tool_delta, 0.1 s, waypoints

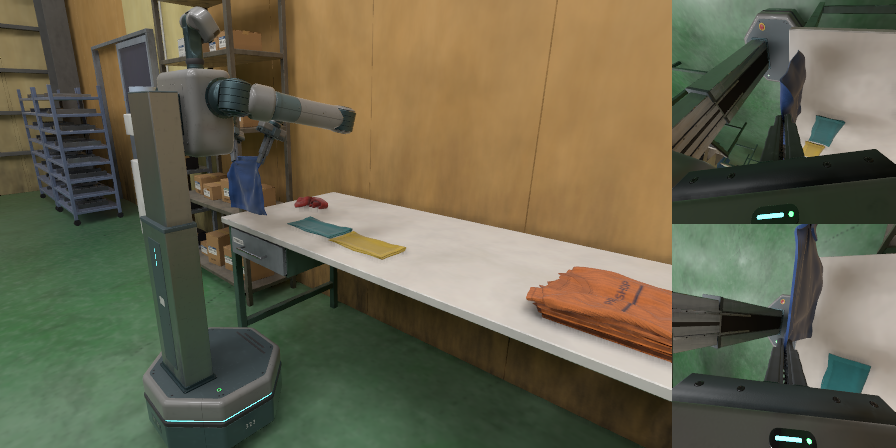R -338 252 1768, -37 90 -22, 64 42 64, 3. L -492 267 1928, 19 81 -56, 60 35 72, 4. Base. Camera 1356, 0 30 96, 100 1 0

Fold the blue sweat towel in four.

R499501501501501501497 L500501500500500500496 B500500500
